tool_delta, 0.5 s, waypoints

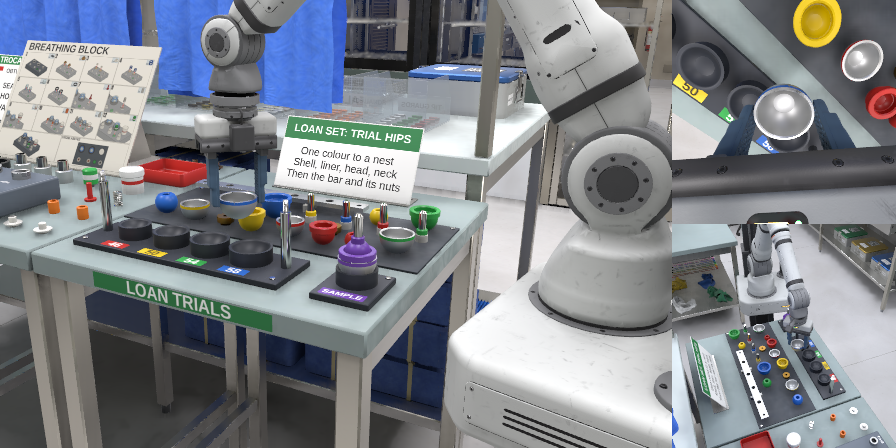R -143 274 934, -1 100 1, 92 0 38, 57. Camera 359, 1 32 95, 100 -2 0

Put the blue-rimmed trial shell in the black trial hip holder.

R434500517500499500493
